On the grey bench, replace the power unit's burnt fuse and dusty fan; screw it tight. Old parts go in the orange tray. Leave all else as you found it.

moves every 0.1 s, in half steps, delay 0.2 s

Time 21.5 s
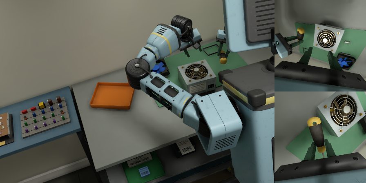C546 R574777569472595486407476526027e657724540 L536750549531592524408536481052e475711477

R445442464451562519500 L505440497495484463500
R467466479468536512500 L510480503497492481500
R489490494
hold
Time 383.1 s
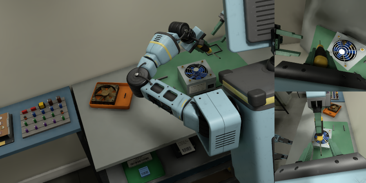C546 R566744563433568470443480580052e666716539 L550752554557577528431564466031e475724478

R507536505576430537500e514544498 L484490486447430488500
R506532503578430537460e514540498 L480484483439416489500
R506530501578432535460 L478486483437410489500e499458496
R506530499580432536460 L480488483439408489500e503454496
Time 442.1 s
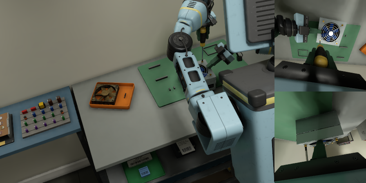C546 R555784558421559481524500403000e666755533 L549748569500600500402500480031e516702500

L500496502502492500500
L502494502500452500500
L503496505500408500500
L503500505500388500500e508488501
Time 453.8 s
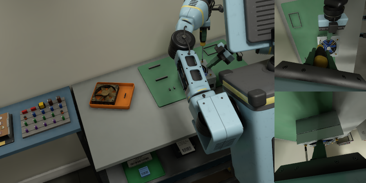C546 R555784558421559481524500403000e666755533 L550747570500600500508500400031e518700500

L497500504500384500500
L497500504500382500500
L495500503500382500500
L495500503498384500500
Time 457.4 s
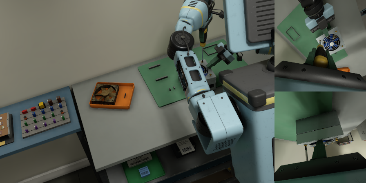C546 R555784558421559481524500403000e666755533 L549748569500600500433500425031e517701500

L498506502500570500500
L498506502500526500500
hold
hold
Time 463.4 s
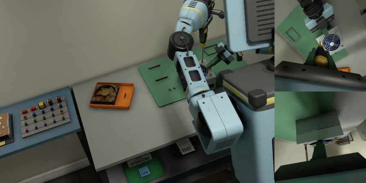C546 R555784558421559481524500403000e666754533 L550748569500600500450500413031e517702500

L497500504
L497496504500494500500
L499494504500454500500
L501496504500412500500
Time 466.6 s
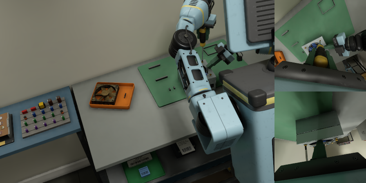C546 R555784558421559481524500403000e666754533 L549748571500600500590500456031e520699500

L500506502500544500500
L500506500502586500500
L500506500502602500500
L500506500500602500500
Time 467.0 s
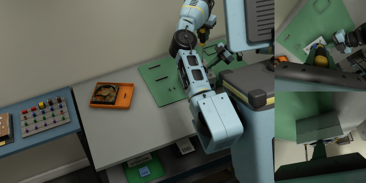C546 R555784558421559481524500403000e666754533 L549748571500600500578500437031e520700500

L500506500500602500500e496500497
L500506500502604500500
L498506500502604500500
L498506500502598500500
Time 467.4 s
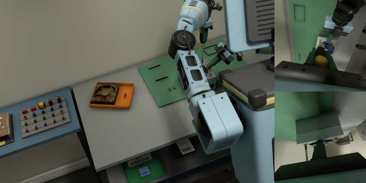C546 R555784558421559481524500403000e666754533 L550748570500600500514500401031e519700500

L498506500500562500500
L500506502500524500500
hold
hold
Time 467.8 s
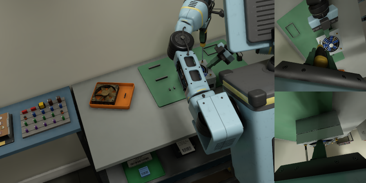C546 R555784558421559481524500403000e666754533 L550748569500600500461500408031e517701500

L498506502500536500500
L498506502500570500500
L496506501500582500500
L496506499502584500500
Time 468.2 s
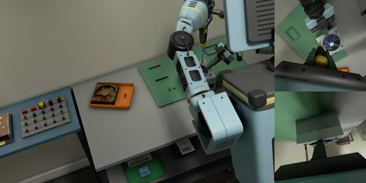C546 R555784558421559481524500403000e666754533 L550748569500600500446500416031e517701500

L496506499502584500500
L496506501500580500500
L497506504500552500500
hold
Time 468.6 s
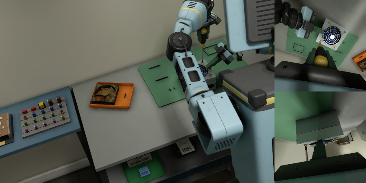C546 R555784558421559481524500403000e666754533 L549748569500600500406500466031e516703500

hold
hold
L500490502500498500500
L500478502500486502500
L496478499500460502500
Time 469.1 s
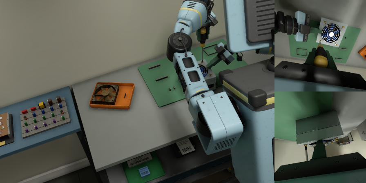C546 R555784558421559481524500403000e666754533 L549748569500600500404500473031e516703500

L490492499500432500500
L482496497500410500500
L480498499500396500500e487484492
L480498499500388500500
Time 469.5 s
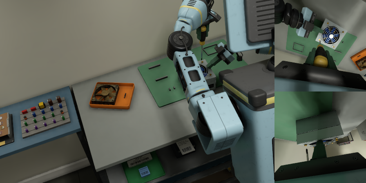C546 R555784558421559481524500403000e666754533 L548745569500600500415500447031e516701500

L480498499500386498500
L480498499500388498500
L478498499498388500500
L478498499498388500500
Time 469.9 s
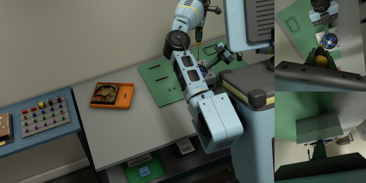C546 R555784558421559481524500403000e666755533 L544744568500600501481501402031e513698498

L478498499500388500500
L476498499500386500500
L474498498498386500500
L474498498498388500500
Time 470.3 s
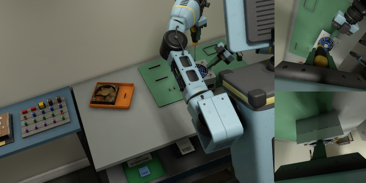C546 R555784558421559481524500403000e666755533 L538744568500600501569501428031e509696496

Re498502500 L474500498500388500500e489484490
L474498496500386500500
L474496496500388500500
L475498494498388500500
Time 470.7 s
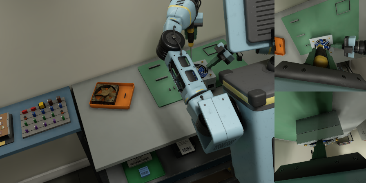C546 R555784558421559481524500403000e666755533 L533744567500600500600500494031e507695495

L475498494498388500500
L475498494500386500500
L477500495500386500500
L477498493498388500500e494480487
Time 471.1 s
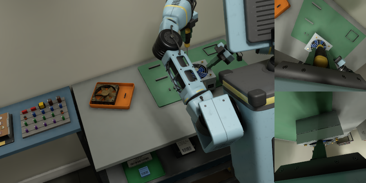C546 R555784558421559481524500403000e666754533 L528743565500600500571500570031e504692493

L477498493498390500500
L483498494500406500500
L486500496500426500500
L490498499500458500500
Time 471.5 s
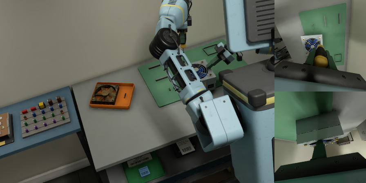C546 R555784558421559481524500403000e666754533 L523742564500600500494500600031e502688490

hold
hold
L500500502500500500500
hold
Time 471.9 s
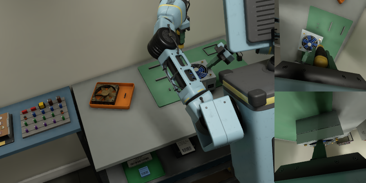C546 R555784558421559481524500403000e666754533 L521742563500600500460499592031e501687489

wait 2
L500512500
L500524500
L500526502
L500518502
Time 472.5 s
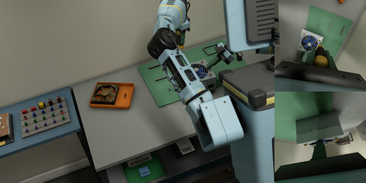C546 R555784558421559481524500403000e666754533 L521744563499600500460499592031e501687489

L500516502
L500514502
L500516502
L500516502498500500500
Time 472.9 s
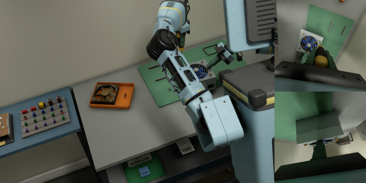C546 R555784558421559481524501403000e666754533 L521747563500600501460499592031e500689489

hold
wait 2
L500504502
L500494502
L500482502
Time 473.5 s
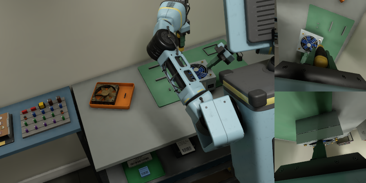C546 R555784558421559481524500403000e666754533 L521747563500600501460499592031e500689489

L500474500
L500482500
hold
hold
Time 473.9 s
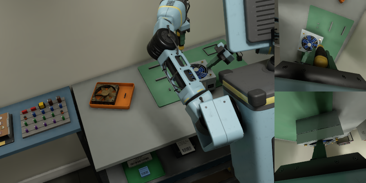C546 R555784558421559481524500403000e666754533 L521744563500600500460500592031e500688489

hold
hold
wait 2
L500512502
L500522502
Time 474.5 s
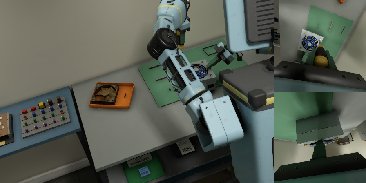C546 R555784558421559481524500403000e666754533 L521743563500600500460500592031e501687489

L498522502
L498516502
L500514502
L500514502
